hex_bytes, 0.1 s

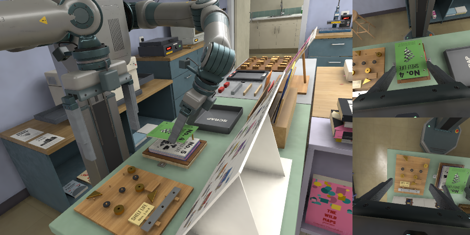R -172 245 446, 0 100 0, 54 0 84, 128. L -20 341 631, -43 87 25, 50 0 86, 107. Camera 431, -5 42 90, 99 11 0

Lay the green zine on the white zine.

8008008008008008000007EE7F88318008008003E2
